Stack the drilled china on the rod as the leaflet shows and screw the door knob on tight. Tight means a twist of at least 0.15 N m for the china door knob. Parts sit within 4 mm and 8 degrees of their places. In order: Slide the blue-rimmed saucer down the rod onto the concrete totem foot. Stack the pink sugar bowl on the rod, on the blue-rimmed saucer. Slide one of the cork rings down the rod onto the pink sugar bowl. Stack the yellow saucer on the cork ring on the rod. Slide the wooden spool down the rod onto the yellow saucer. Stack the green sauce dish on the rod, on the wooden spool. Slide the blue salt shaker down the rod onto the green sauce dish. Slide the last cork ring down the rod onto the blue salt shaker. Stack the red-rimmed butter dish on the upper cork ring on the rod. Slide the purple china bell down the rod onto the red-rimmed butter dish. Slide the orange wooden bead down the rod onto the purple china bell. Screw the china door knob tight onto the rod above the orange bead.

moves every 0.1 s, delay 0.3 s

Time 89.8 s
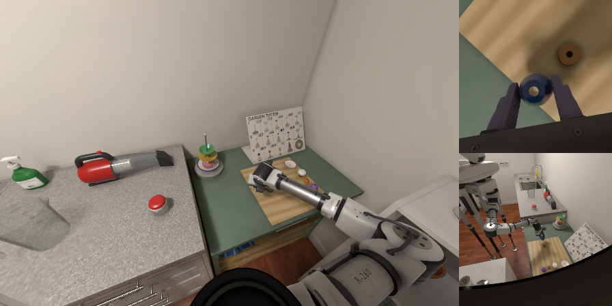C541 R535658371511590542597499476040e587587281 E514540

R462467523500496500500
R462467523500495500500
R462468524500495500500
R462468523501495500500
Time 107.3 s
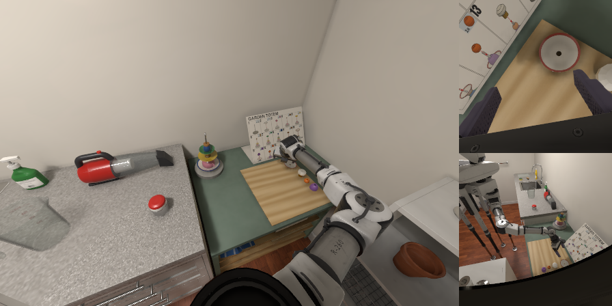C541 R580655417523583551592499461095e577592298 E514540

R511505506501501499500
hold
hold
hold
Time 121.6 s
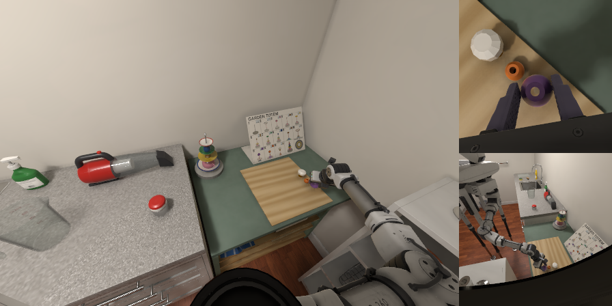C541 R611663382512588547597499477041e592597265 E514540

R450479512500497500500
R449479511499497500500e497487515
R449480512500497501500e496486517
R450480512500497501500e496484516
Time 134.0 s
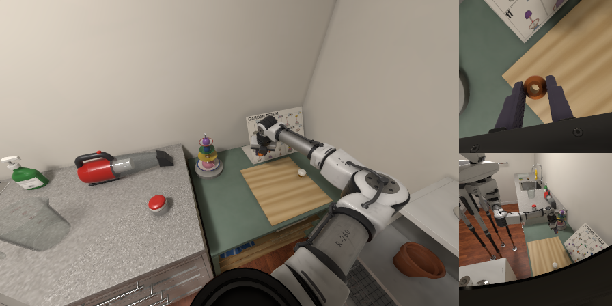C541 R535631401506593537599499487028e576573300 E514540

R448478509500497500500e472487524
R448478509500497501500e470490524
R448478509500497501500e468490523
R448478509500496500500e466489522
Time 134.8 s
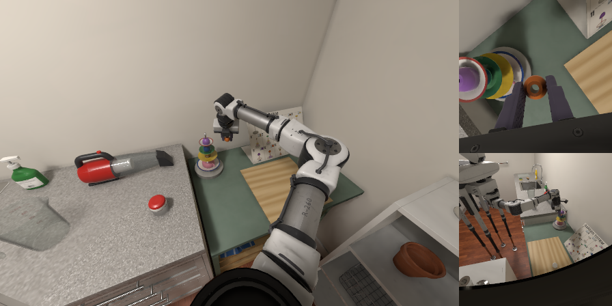C541 R489612407502593537600499498028e549563321 E514540

R474489504500498500500
R487494502500499500500
R496498501
hold
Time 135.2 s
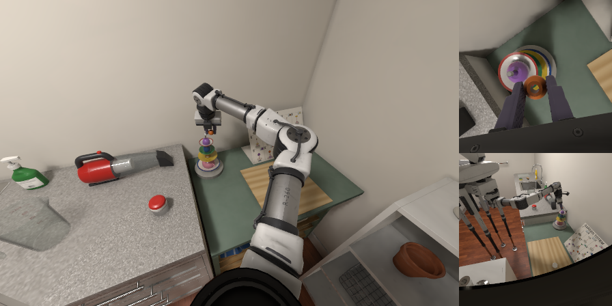C541 R473605410501593538600499501028e538561326 E514540

hold
hold
R495502508
R490503515e481500507
R489507515
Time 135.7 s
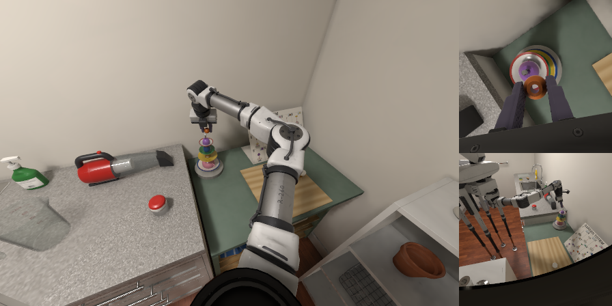C541 R469604410500593538600499502028e535561327 E514540

R493509510
R497510504
R499508501
R500508500
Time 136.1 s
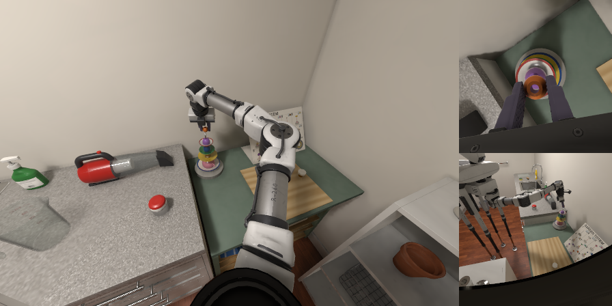C541 R466605415501593537600499502028e529562329 E514540

R500510500
R500514500
R500518500
R500517500
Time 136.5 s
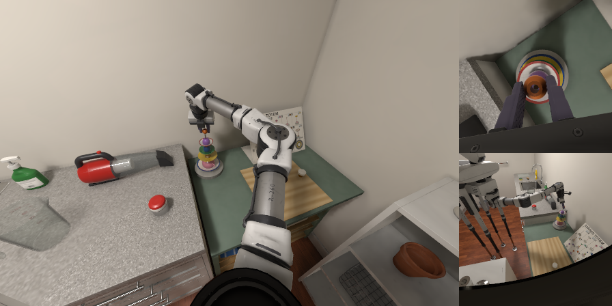C541 R465609416500593538600499502028e529564330 E514540

R500513500
R500507500
hold
hold
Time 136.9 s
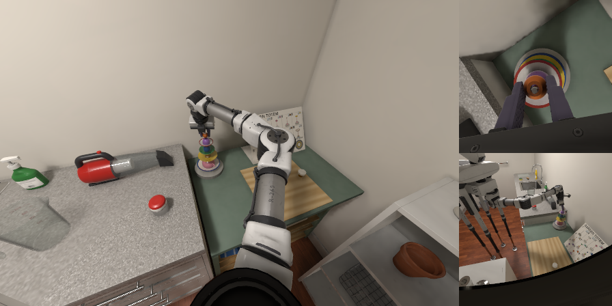C541 R465616416500593538600499502028e530567330 E514540

R500500500500500500512
hold
hold
hold
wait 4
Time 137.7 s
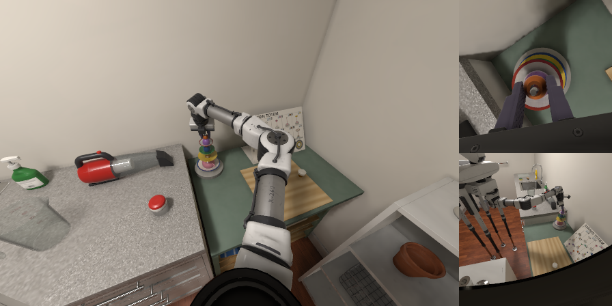C541 R465617416500593538600499502031e530567330 E514540

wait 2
R500491494
R502483486500501500522e510487494
R509479478499502500500e518483490
R518484473499503501500e528487486
R531495472498506502500e537493482
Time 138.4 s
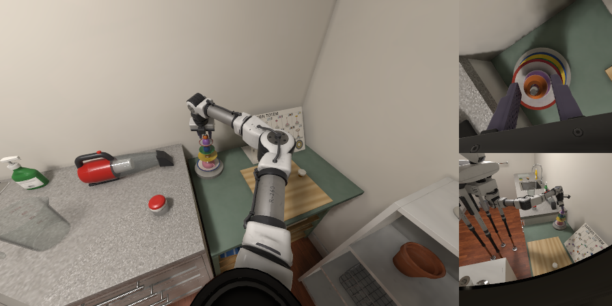C541 R465616415500593538600499502040e531567330 E514540

R543508471497508502500e542499479
R549514472497509501500e543502476
R549515472497509501500e542505474
R548514472497509502500e540505472
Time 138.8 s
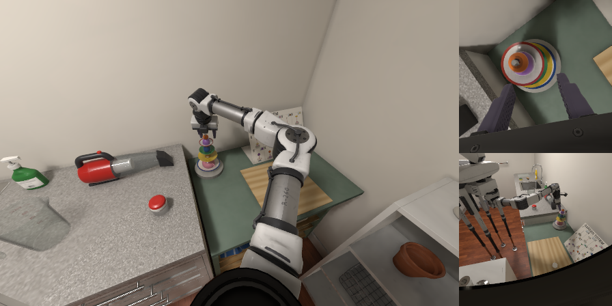C541 R475610404501593536600500495062e546562322 E514540

R549514471496508502500e539504469
R549515471496508502500
R548515472497509502500
R548514472497509502500e531508466
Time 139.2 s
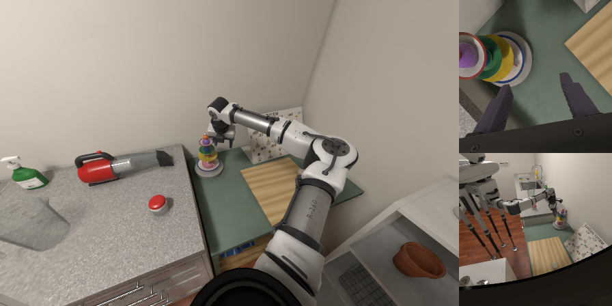C541 R495616392504594533598502483062e563563311 E514540

R548514472497509501500e529506464
R548514472497509501500e526504463
R548514472497509502500e524507462
R548514472497509502500e523507459
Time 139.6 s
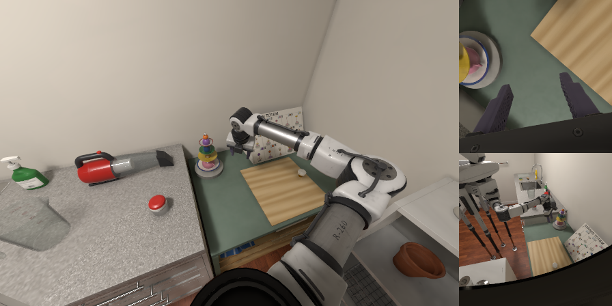C541 R513621382504596529596504472062e574566300 E514540

R548514472497509502500e520506459
R548514472497508501500
R548514472497508501500
R548514472497509501500e512507462
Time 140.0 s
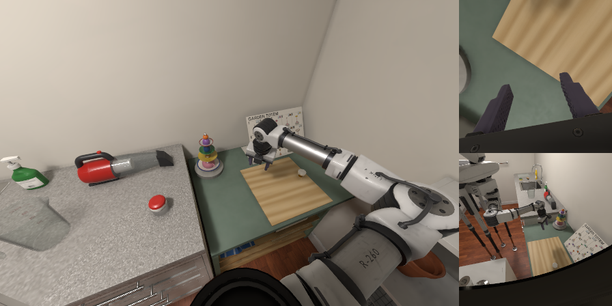C541 R533627371506597524592505460062e585569284 E514540

R548514472497509502500e510505461
R548514472497509502500e508506462
R548514472497509501500e506509465
R548514472497509501500e504506467
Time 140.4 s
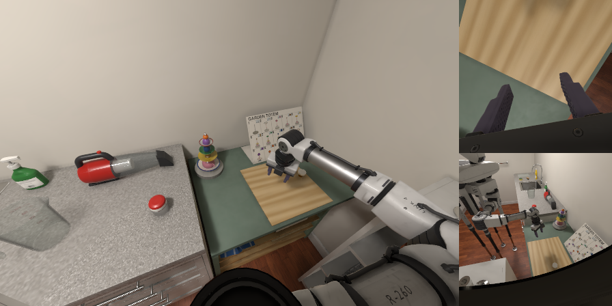C541 R556634359506598519585505447062e593572264 E514540

R548514472497508502500e503507467
R548514472497508502500e501506471
R548514472497509501500e500505474
R546514473498509501500e500507476
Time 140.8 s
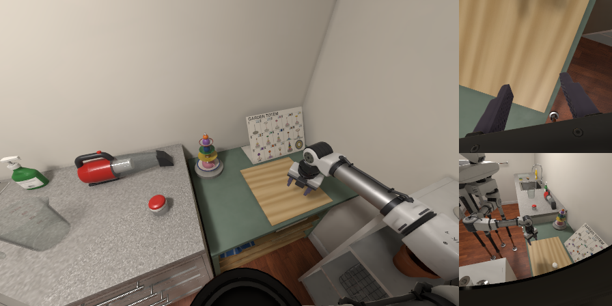C541 R576639348506599514578504437062e595575249 E514540

R543511475498508501500e499506480
R533510480498506501500e499504485
R523508486498504501500
R512502494499502500500
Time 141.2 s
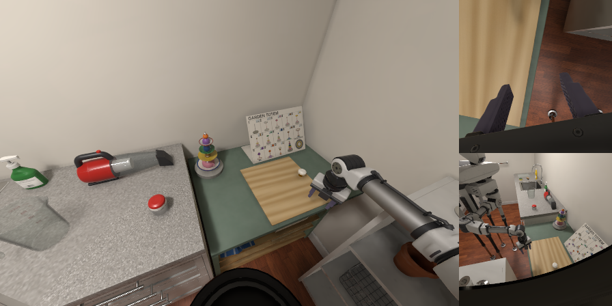C541 R593644338505599511570504429062e595577241 E514540

hold
hold
hold
R500500500 B501498503
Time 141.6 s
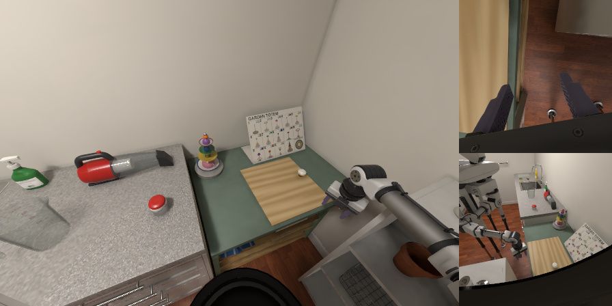C541 R604647332504600508565503424062e595579237 E514540

B503494511
B507487523
B511480536
B515473548
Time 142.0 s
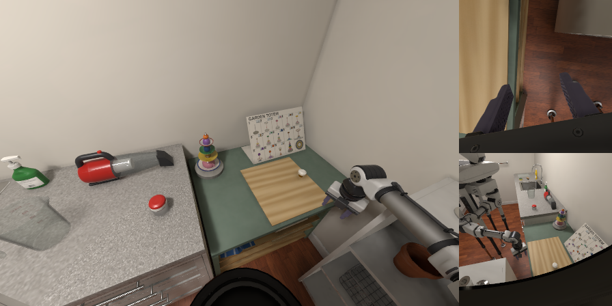C541 R604647332505600508565503424062e595579237 E514540

B518468557
B521464565
B523462570
B524460574
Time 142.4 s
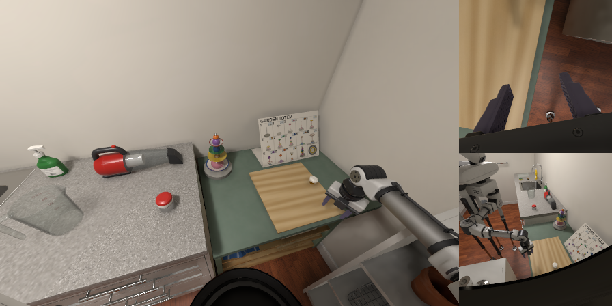C541 R604647332505600508565503424062e595579237 E514540

B524460575
B524460574
B523462570
B521465564
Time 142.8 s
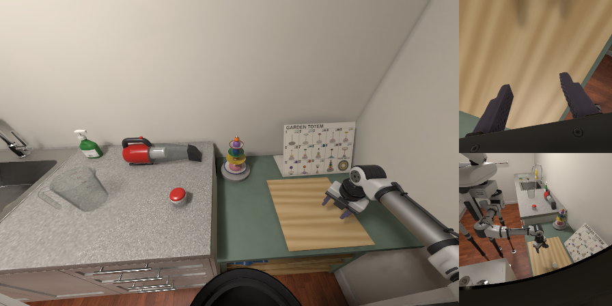C541 R604647332505600508565503424062e595579237 E514540

B518470556
B514475546
B511481535
B507487523
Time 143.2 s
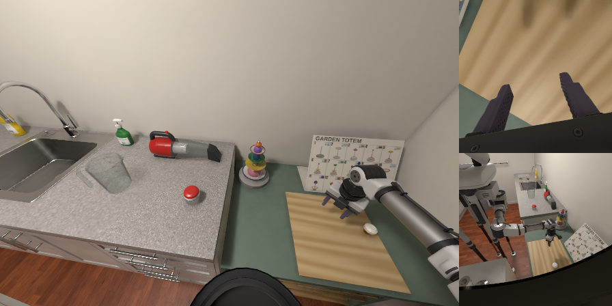C541 R604647332505600508565503424062e595579237 E514540

B503494511
hold
hold
hold
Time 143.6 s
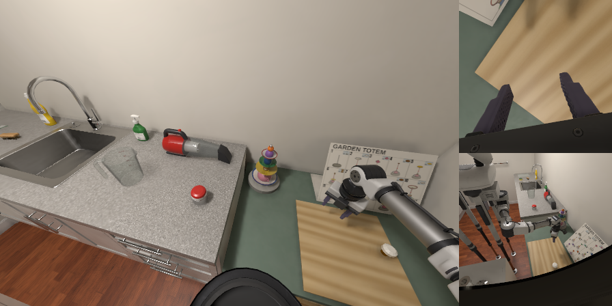C541 R604647332505600508565503424062e595579237 E514540

hold
hold
hold
E499501
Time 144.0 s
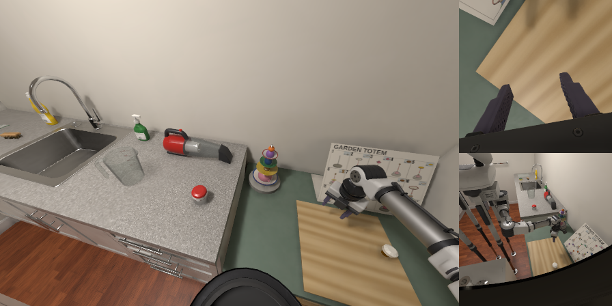C541 R604647332505600508565503424062e595579237 E514540

E484503
E455507
E420512
E391516
E378518
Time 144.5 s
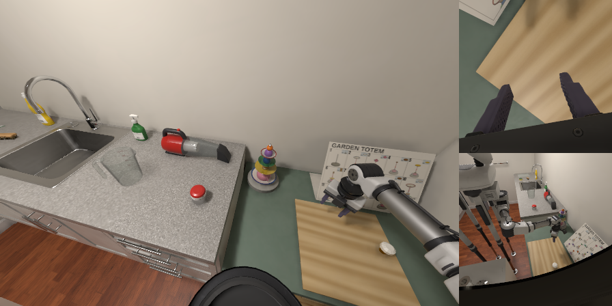C541 R598647338504600508569503428062e594579242 E510541

E384517
E409513
E445508
hold
